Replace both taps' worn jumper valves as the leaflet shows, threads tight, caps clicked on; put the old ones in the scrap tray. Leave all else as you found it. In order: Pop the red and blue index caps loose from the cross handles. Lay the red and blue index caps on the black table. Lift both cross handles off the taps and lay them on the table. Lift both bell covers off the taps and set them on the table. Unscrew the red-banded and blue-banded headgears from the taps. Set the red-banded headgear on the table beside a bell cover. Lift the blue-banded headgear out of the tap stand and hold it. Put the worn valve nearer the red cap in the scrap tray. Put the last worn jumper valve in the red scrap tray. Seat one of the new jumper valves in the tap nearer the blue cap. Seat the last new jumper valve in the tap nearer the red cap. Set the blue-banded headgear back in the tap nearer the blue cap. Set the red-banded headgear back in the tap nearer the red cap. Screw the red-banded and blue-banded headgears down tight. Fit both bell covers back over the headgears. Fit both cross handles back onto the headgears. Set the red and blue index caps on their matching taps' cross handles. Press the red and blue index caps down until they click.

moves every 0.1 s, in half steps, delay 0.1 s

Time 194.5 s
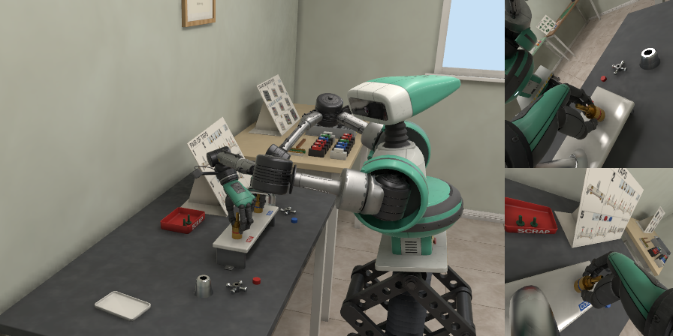C519 R506676671500600500463500593022t512528624i524564626m506564625r489543556l478542551e565604712 L490676623501600501432500574016t511467623i524430626m505440624r490457556l478458551e511615572

R497498497500498500500t502504499i499497499m500499499 L487496488500498503500t508501501i499504499m500500499
R497498497500496500500t499499500i499500500m500501500 L487496488500494503500t509506502i500498500m499498500
R497498497500488500500t500498500i500501500 L487498488500486503500t509506502i500497500m499497501
R498500496500476500500t500498500i500501500m500502500 L488500489499474501500t508504501i500496500m500498500
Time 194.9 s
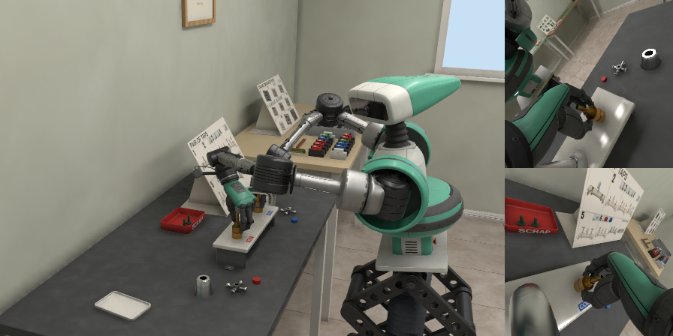C519 R506676671500600500462500592024t511527624i524566626m506565625r489543556l478542551e566604712 L490675622501600500431500573017t507466622i524431625m505438624r490457556l478458551e511615571

R500500497500450500500t501498500i500502500m500502500 L493502493499444501500t505501500i500496500
R500500500500424500500t501496500i500506500m500505500r500499501l500499501e551496545 L495502493499414501500t503504500i500495500m501496499r500501501l500501501e494508462
R501500499500412500500t502497500r500500503l500500503 L498502496499398501500t502506501i500499500m501495500r500501502l500501504e495504444
R501500499500408500500t503498500i500503499r500499504l500499503 L500502497500394503500t501507501i500502500m502495500r500502506l500501503
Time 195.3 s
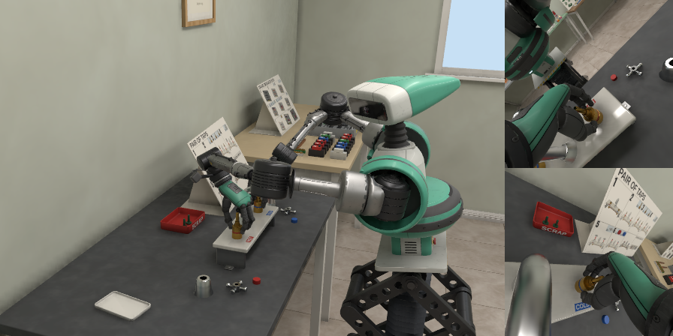C519 R506677671500600500438500578028t511525624i524568626m506568625r489543556l478541551e572604718 L488675621501600500413501550027t514472623i524426626m504433625r490457556l478458551e510617567

R501498501500408500500r501497505l501498506 L501500499501394501500t500503501i500504500r500501504l501501506e502500409
R501500501500408500500r500498506 L503500497501402499500m501499500r500503504
R501500501497410500500l500500503e558514532 L503498497501438499500r500502503l501501504e504502446
R501500501497416500500r500501503l501500502 L501498499501476499500r500501503l500500502
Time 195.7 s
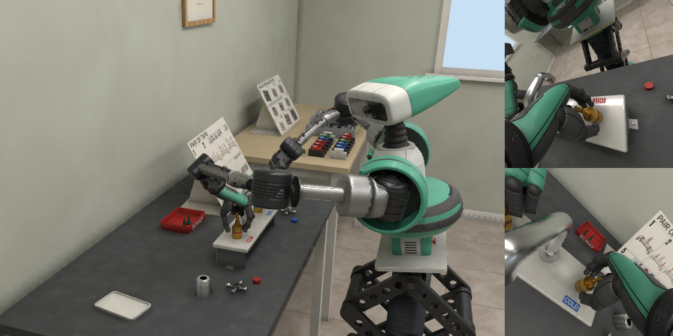C519 R506677671501600501401501513035t514522624i524572625m506572625r490540563l478539557e586607729 L489675621500600499405500468035t515478625i524428626m506428625r490460562l479460557e511617551

R500498503499446501500r500500502 Ll500500501
R499500501499480501500
Lr500499501
Lr500499501
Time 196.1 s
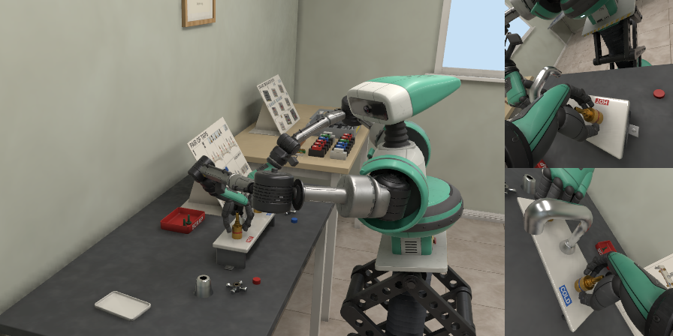C519 R506677671501600501404501472035t514522624i524572625m506572625r490540566l479539559e592608732 L489675621501600500409501459035t515478625i524429626m506428625r490461564l479461559e511617548

Lr500499501
R501500501
hold
R501500501
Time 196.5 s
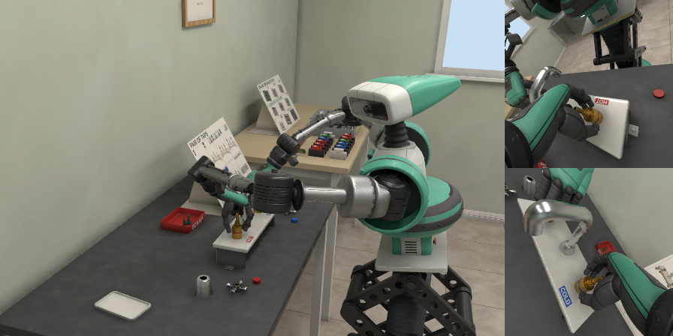C519 R506677671501600500404501473035t514522624i524572625m506572625r490540566l479539559e592608732 L489675621501600500409501459035t515478625i524429626m506428625r490460566l479461559e511617548

hold
hold
R501500499500502500500t501501500i500499500m500498500 L500500500500502500500t500497500i500503500m500501501
R503500497500504500500t501504500i500496500m500495500 L499500501500504500500t500494500i500506500m500504501
R503498497500506500500 L499500501500506500500m500505500
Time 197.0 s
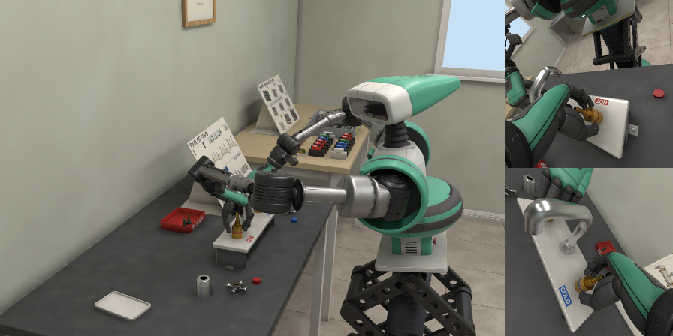C519 R506677671501600500404501473034t515522624i524572625m506572625r490540566l479539559e592608732 L489675621501600500409501459033t515477625i524429626m506428625r490460566l479461559e511617548

R500498497500506500500t500504500i500496500m501495500 L500500500499506501500t500495500m500506500
R501500499500506500500t500503501i500496501m501500500 L501500499499506501500t500499500m500501500
R500500500500506500500t500503500i500496500 L500500500500508500500t501482494i499511497m500509496r500500499l500500499
R500500500500506500500t500507498i499497499m500495498 L499500499500520500500t503466485i497519493m499517492r500500497l500500497
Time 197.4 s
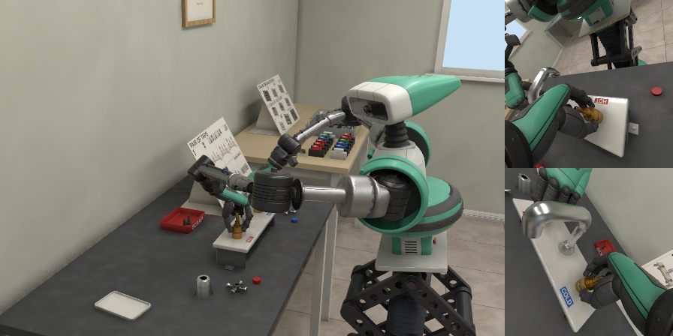C519 R506677671501600500403501477026t515526624i524567625m507568626r490540566l479539559e592608732 L489675621501600499407500463025t515472625i524433626m506432626r490460566l479461559e511617549

R500500500500508500500t502524491i498489496m499485494r500501498l500500498 L499498499500536500500t503469487i497517494m499515493l501500497e497496533
R500498500500518500500t504534485i498484494m499481492r500500497 L500498500500560500500t503468485i497519493m500516493r500500497
R500498500500534500500t504533486r500500497l501500497e484490491 L500498500500580500500t502464483i498523492m501517492r500500497l501499498
R499498499500556500500t505536483i497483493m499480491r500500497 L499498499500592500500t499462481i498525491m501518492l500500498e503494568
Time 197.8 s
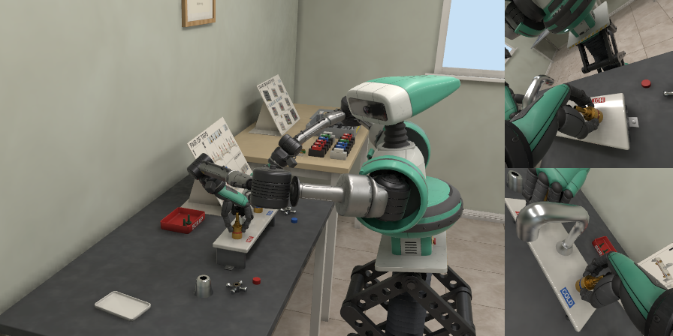C519 R506677671501600500401501483022t515529624i524565625m506567625r490540565l479539558e591608731 L488675621501600500402500482020t519469624i523432626m505434625r490460563l479461557e510618557

R499498499501574499500t508540480i496482493m498478490r500500497l501501497 L498498496500594500500t494464482i497524491m500517492r500500497l500500498
R497498500501582499500t511541479i496482493m498476489r500500497 L498498496499594501500t490468484i496522492m500515493l500500498
R497496503503586500500t515537482i497484494m498476489r500500497l500500498e437482456 L495496493497588503500t486472487i498518494m501511495r500499497l500499498e506482535
R499496507503586500500t515533485i497489496m497479491r500501497l500500498 L494496492497556503500t482476490i499517495m502507497l500499498
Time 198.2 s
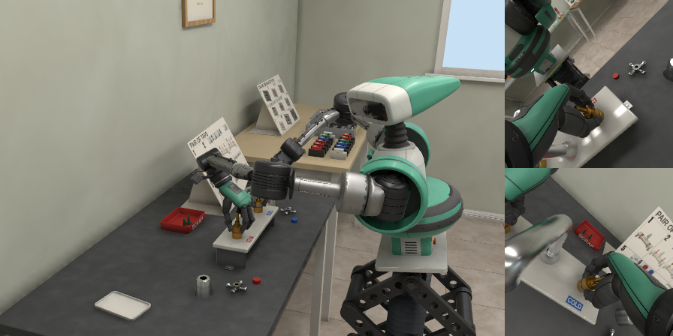C519 R506677670501600499403501526019t507531623i524562624m507568625r490540561l479540555e582606726 L489676622501600501412500547016t528467623i523433626m504438624r491460560l479460554e511617569

R500496508501588499500t516527489i497493497m495481492l500500498e439490449 L493496490497522503500t479480492m503505497l500499498
R500496511501588499500t519522492i497497499m496483493r500501498l500501498 Lt488482493i498516495r499499499
R500498506501582499500t520519494m498486495r500501498 Lt488485495i498515496m503503498r499499499l500499499
R501498501501552499500t515519494i498495498l500501499 Lt487488496i499514496m503502498
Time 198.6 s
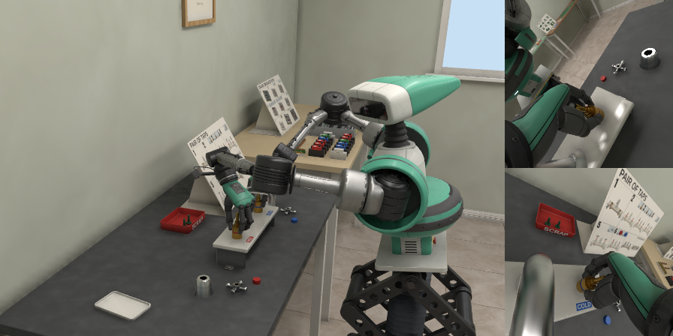C519 R506677670500600500443500582020t510529623i524563624m507567625r490541558l479540552e569604716 L489676623501600501432500573014t530465622i524430626m503440624r490459557l478459551e511615572

Ri498493497m499490496r499501499l500501499 Lr500499499
Rt513523492i498489496r499501499
R494498497500502497500t513528489i497486496m500490496r500502499 Lt487485495i498516496m502503498r500499499
Rt513533485i497483494m500488494 Lt487481493i497517495m502505497
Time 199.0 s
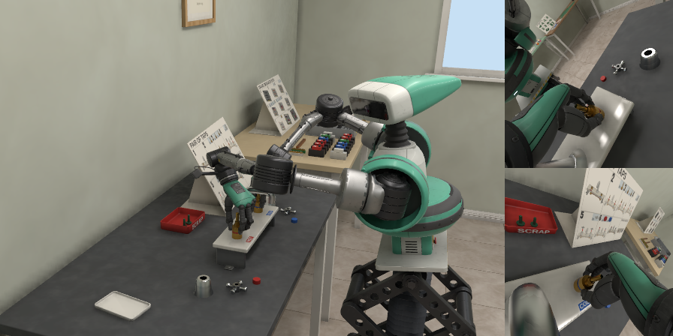C519 R507676671500600501463499593021t513529623i524565625m505563624r490542556l478541551e565605712 L489676623501600501432500573015t531465622i524430626m503440624r490458556l478458551e511615572

R494498497500502500500t513535484i497482494m500486494 Lt488479492i497518495
Rm500487494
Rt514534485 Lt487480492
Rt511526490i498487496m500490496 Lt491485495i499514497m501504498
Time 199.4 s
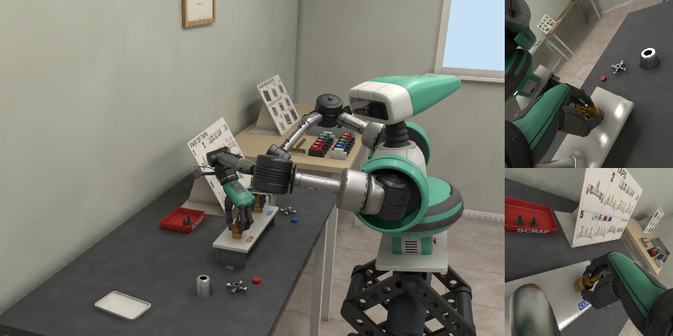C519 R507676671500600501463499593020t512529623i523565625m505563624r490543556l478542551e565605712 L489676623501600501432500573014t532465622i523430626m503440624r490457556l478458551e511615572

R493498496500498500500t504509498i499495499m500497499e500492497 L491496489499498501500t496495499i500505499m501501499
R493498496500494500500t500499500i500501500m500501500 L491496489499494501500t500501500i500499500m500499500
R494498495500484500500i500501500m500501500 L493496490499484501500t500501500m500498500
R496498496499472499500t501499500i500502500m500502500 L493496490499472501500t500502500i500498500m500497500
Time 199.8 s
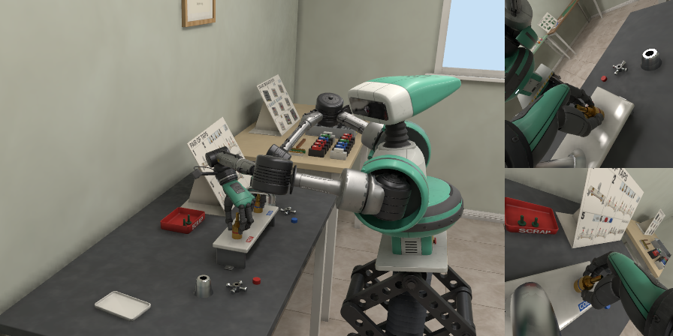C519 R506676671500600501461499592022t511527624i524566625m505564625r490543556l478542551e565604712 L489676623501600501430500572016t532466622i524430626m503440624r490457556l478458551e511615571

R498496496499452499500t502499500i500503500m500502500 L494494492499452501500t500502500i500498500
R498490496500438500500t502495500i500506500m500505500r500499501l500499501e544494538 L495490493500436503500t497507501i500495500m501493500r500501501l500501501
R500470500501450501500t503489500i500511500m501512500r500499502e542486531 L497468494500440503500t491514502i500491500m501487500r500501502
R503450506500466500500t502485500i500515500m501518499r500498506l500499504e542480525 L497444492500446500500t488519502i500487499m504481499r500502506l501502505
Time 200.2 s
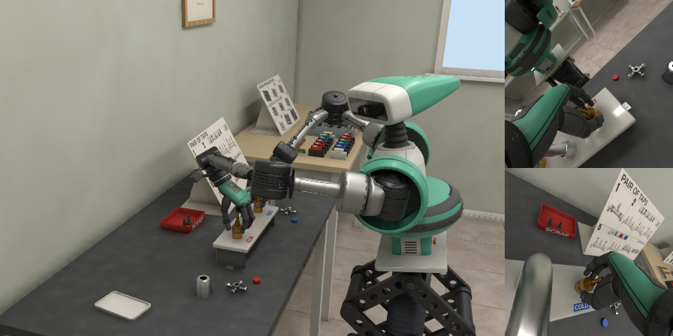C519 R505675670500600501430500572032t513523624i524571625m505569625r490543556l478541551e571603718 L488674621500600500409500540028t530471623i524425626m502431625r490458556l478459551e511617568

R509440525499460501500i500511500m501513500r500499504 L491436478500428500500t489516501i500491499r500501504l501501503e502472439
R515446549500444500500i500505500m500506500r500499506l501499506 L483446457500404500500t493510500i500497499m503493500l501501506e508476401
R518472574500436500500r500499505 L475464436500390500500t496505500i500501500m501500501r500500502e515484375
R523502593499434499500l501499504 L469488419501388499500t497502500l500501504e530496359
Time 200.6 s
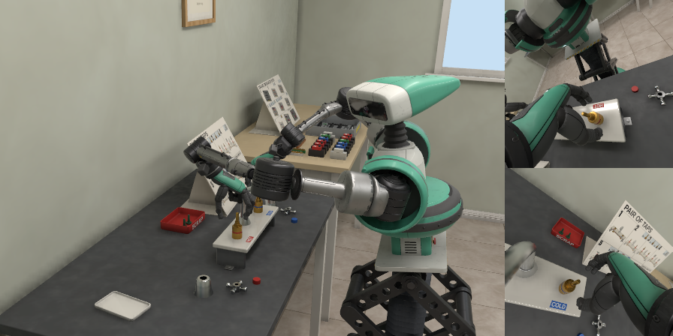C519 R507663678500600501410500543059t514510624i524584625m506584625r490541563l478540557e586601727 L485662615499600499402499482059t517489624i524415625m506414625r490459561l479460557e511611554

R526524598499440499500 L462510408501390499500r500500502e544506358
R525538597500448500500r500500501 L459524400500394500500r500500502
R522544594501450501500 L458534398501396501500r500500502
R522548594500452500500 L459546400501396501500r500500502
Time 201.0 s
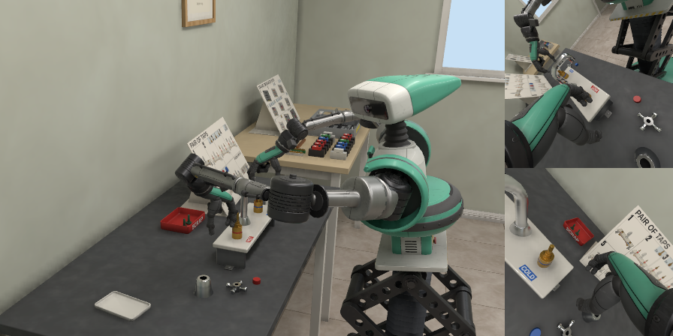C519 R513670699501600500400501501060t514509624i524584625m506584625r490540566l479539559e611612737 L477664595501600499446499416059t515490624i524416625m506416625r490459564l478461560e520612525

R522548594500452500500 L461552404501396501500r500500502
R522550588500454500500 L466558414500396500500
R517548573501458501500 L476564437500406500500
R513542553501466501500 L484560461500424503500
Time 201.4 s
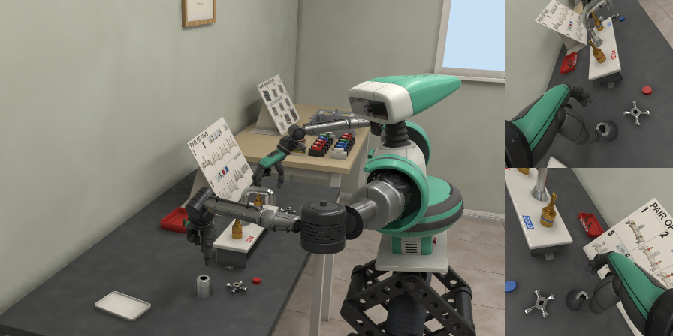C519 R517680718501600499406501467060t514509624i524584625m506584625r490540566l479539559e621620738 L469676575501600500521500402059t515490624i524416625m506416625r490460566l478461560e536619504

R507526528501480499500 L492540482500456503500
R502510510
hold
hold
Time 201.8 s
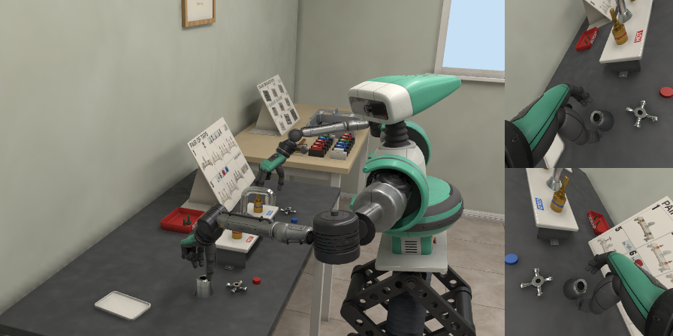C519 R519685723502600500410501456060t514509624i524584625m506584625r490540566l479539559e621621738 L467683572500600501546501411059t515490624i524416625m506416625r490460566l478461560e542622499

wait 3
R500498497 L501500501
hold
R499498499
hold
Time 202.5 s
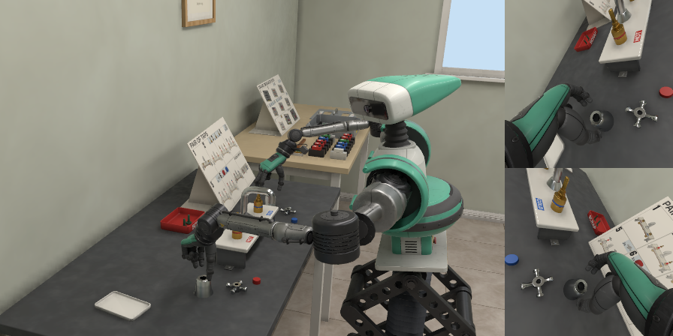C519 R519685723502600500410501456060t514509624i524584625m506584625r490540566l479539559e621621738 L468683572500600501546501411059t515490624i524416625m506416625r490460566l478461560e542622499

R500500500
R501504501 L501504499
R503524500 L501524499
R506544500 L503544497e492500503
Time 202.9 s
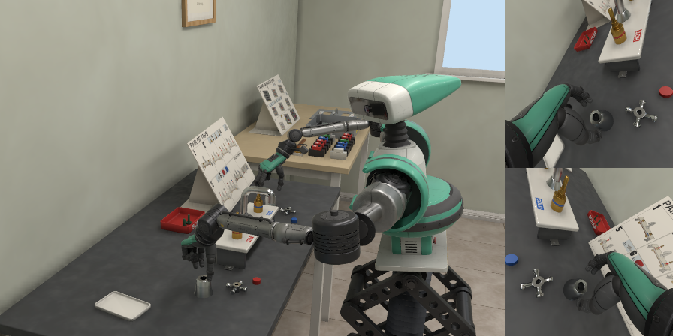C519 R518686723502600500410501456060t514509624i524584625m506584625r490540566l479539559e621621738 L468684572500600501546501411059t515490624i524416625m506416625r490460566l478461560e542622499

R503544500e496506502 L501544499
R501532501e494500500 L500528500
R499512501 L501514499
hold
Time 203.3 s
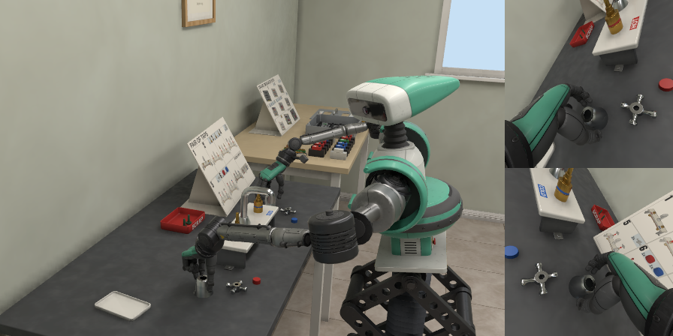C519 R519694723502600500410502456060t514509624i524584625m506584625r490540566l479539559e620622738 L468692572500600501546500411059t515490624i524416625m506416625r490460566l478461560e541622500

hold
hold
R500500500500498500500t501504500i500497500m500498500 L500500500500498500500t500497500i500503500m500503500
R500500500500496500500t501506500i500495500m500495500 L500500500500496500500t500495500i500505500m500505500
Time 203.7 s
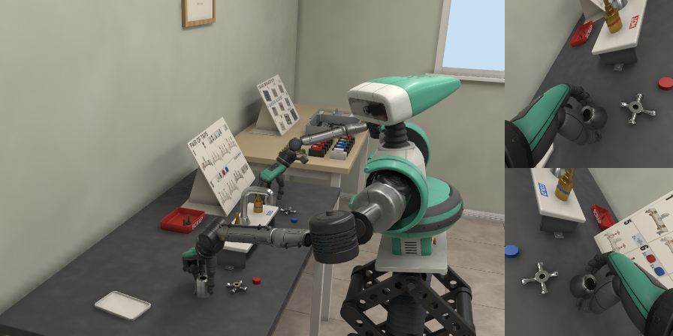C519 R519694723502600500410501456059t514510624i524583625m506584625r490540566l479539559e619622738 L468692571500600501546501411059t515490624i524416625m506416625r490460566l478461560e541622500

R500500500500498500500t500506500i500495500 L500500500500498500500i500505500m500505500
R500500500500502500500t500505500i500495500m500496500 L500498500500502500500t500496500i500505500m500505500
Ri500495500m500496500 Lt500496500i500505500m500505500
Rt500503500i500495500m500496500 L500500500t500496500i500505500m500505500
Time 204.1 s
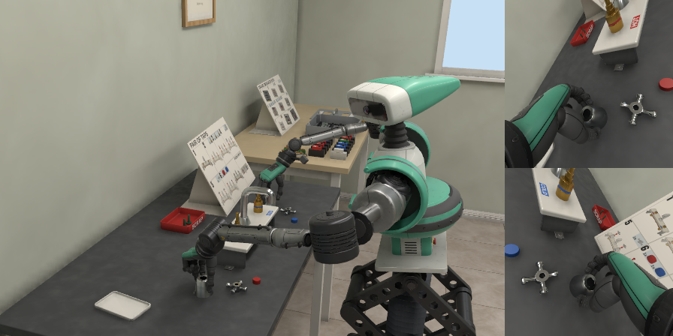C519 R519694723502600500411502455047t515516624i524577625m506579625r490540566l479539559e619622738 L468692572500600501547501411047t515485624i524423625m506422625r490460566l478461560e541622500

R501498499t500503500i500495500m500496500 Lt500496500i500505500m500505500
Rt500503500i500496500m500496500 Lt500496500i500505500m500505500
Rt500503500i500496500m500496500 Lt500496500i500505500m500505500
Rt500503500i500501500m500496500 Lt499500500i500505500m500501500
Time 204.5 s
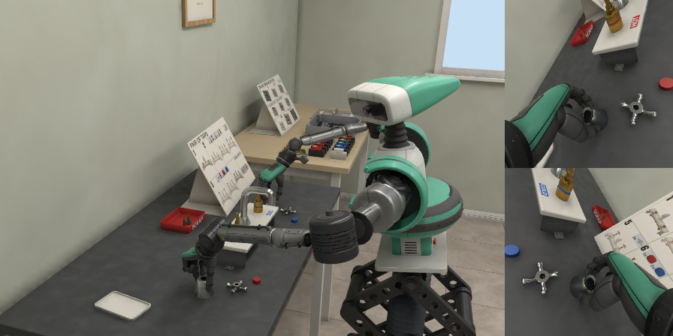C519 R519694723502600500411501455039t515519624i524572625m506574625r490540566l479539559e619622738 L468692572500600501546501411038t515481625i524428625m506427626r490460566l478461560e541622500

Rt500498500i500501500m500496500 Lt500496499i500502499m500502499
Rt500502500i500498500m501500500 Lt501487498i499504499m500506498r500500498l500499498
Rt501510499i499494499m500497499r500500498l500501498 Lt502479496i499507498m500509497r500500497l501500497
R500498500t501513498i499494499r500500497l501500497 L500496500t502479495i499509498m500510497r500500497l501499497
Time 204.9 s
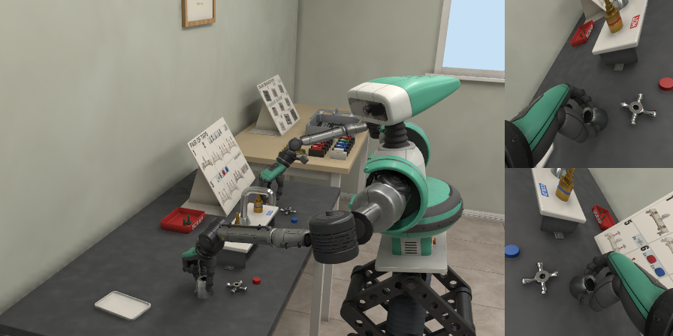C519 R519694723502600500411501455038t515518624i524572625m506572625r490540566l479539559e619622738 L468692572500600501547501411036t515480624i524430625m506429625r490459566l478461559e541622500

R500484500t501510499l501500497 L501484501t501479495i499511498m500511497r500500497l501499497
R500466497t500510498i500494499m500496499r500500497l501500497 L502466504r500500497
R496446477t501512498i499493499m500494499r500500497 L509446519r500500497l500500498
R490430458t501514497m500494498l500500498 L518430539r500500497l500500498
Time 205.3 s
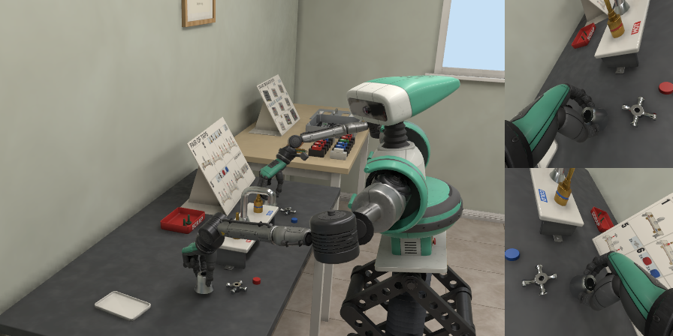C519 R519690722502600500411502455035t515521624i524571625m506572625r491540562l480539555e620622738 L468688572500600501547501412034t515479624i525431626m506429626r490459561l479460555e541622499

R486424441t501516497i499492498m500493498r499500497l500500498 L525422556
R483422430t501518496i499491498m500492498l500500498 L528422567t502480495r500499497l500499498
R481424423i499490498r500501497l500501498 L531424572
R481426420r500501498e470468494 L531426575e477468525
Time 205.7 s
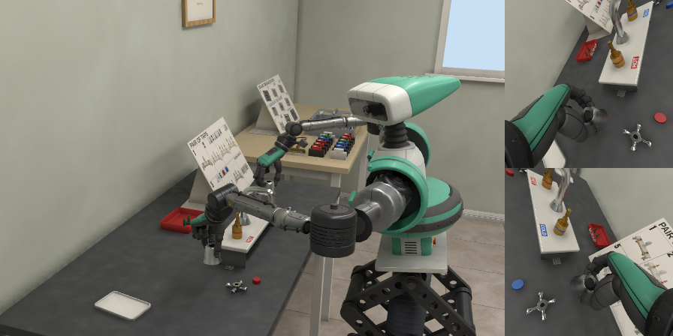C519 R516675711502600500411501455034t515521624i524570625m506571625r490540559l479539553e618619738 L473673583500600501547501411034t515479624i525431626m506429626r490459558l479460553e540619500

R480426419m500492497l500501499e463460493 L533428577r499499499l500499499e473460529
R480428419e457458490 L535430576e472458534
R480434416r500501499l500501499e454460488 L536432579e470460538
R480438413e450458484 L536436582e471456544
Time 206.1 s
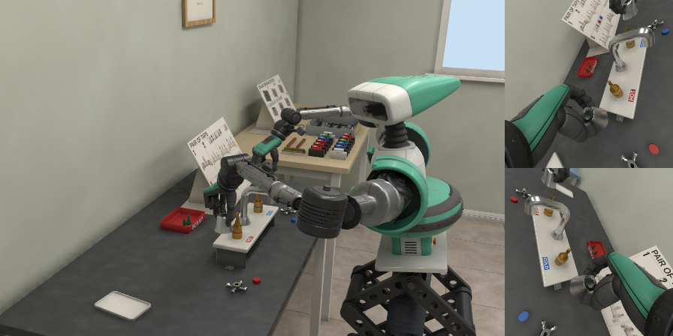C519 R511658691502600500411502455034t515521624i524570626m506571625r490541557l479541552e610611737 L481656602500600501546500411034t515479624i525431626m506429626r490458557l478458551e535611506

R480452413e450460481 L534452581
R480470419t502518496r499501499e450464478 L534470575
R485502443e463482484 L526504554501502499500
R492528468e479500494 L514528532
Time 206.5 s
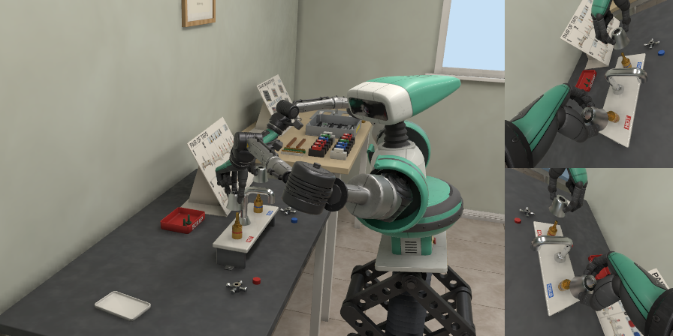C519 R507649674502600501411502455034t515521624i524570626m506571625r490542556l478541551e599602732 L489647618501600501546500411034t515479624i525431626m506429626r490458556l478458551e528602516

R497526486e493502499 L505526513
R498510496 L503510503
hold
hold
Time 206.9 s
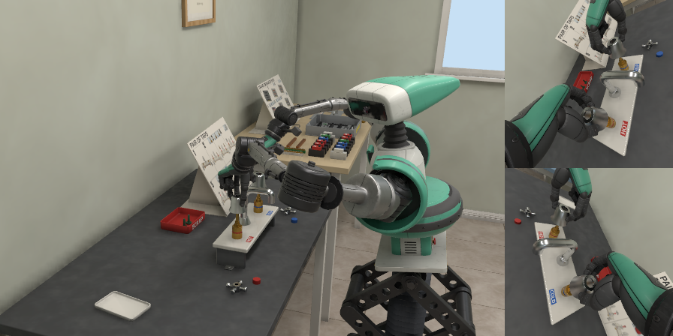C519 R506654671502600500411502455034t515521624i524570626m506571625r490542556l478541551e596602731 L490652621501600501546500411034t515479624i525431626m506429626r490458556l478458551e526602519

hold
hold
R503518500 L500518503
R503536500 L500536503
